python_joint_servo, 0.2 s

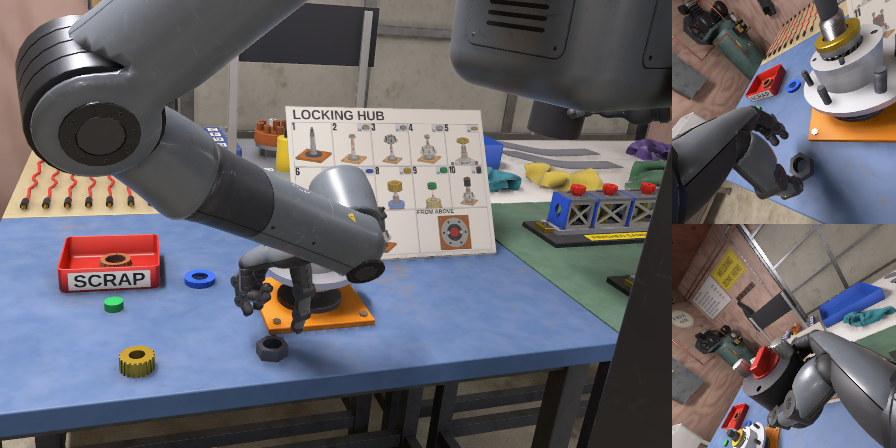R joints -66 62 12 124 12 30 114, 349 -351 345, 41 88 -26, 91 -42 0, 77, tips 10 1 123, 28 93 125, 6 95 125, -17 96 121. L joints 24 51 -90 112 -11 -77 119, 377 144 67, 0 1 -100, -93 -36 -1, 61, tips 17 -8 123, 27 -86 125, 6 -86 125, -13 -40 66. Torso joints 910. Base. Camera -294 539 505, 76 -55 -36, -56 -83 8
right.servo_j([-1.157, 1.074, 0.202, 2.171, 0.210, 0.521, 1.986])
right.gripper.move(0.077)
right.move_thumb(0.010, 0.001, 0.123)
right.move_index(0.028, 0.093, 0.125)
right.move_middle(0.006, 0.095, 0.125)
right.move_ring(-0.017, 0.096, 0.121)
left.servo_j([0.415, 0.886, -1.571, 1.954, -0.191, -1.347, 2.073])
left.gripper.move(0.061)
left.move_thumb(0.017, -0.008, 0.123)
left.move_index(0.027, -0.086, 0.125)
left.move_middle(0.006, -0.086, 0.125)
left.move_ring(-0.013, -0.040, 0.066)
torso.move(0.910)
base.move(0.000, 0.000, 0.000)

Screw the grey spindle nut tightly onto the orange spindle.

right.servo_j([-1.166, 1.072, 0.209, 2.178, 0.208, 0.520, 1.987])
right.gripper.move(0.062)
right.move_thumb(0.018, 0.043, 0.119)
right.move_index(0.027, 0.069, 0.124)
right.move_middle(0.005, 0.082, 0.124)
right.move_ring(-0.016, 0.091, 0.121)
left.servo_j([0.407, 0.865, -1.586, 1.897, -0.210, -1.313, 2.098])
left.move_index(0.028, -0.086, 0.125)
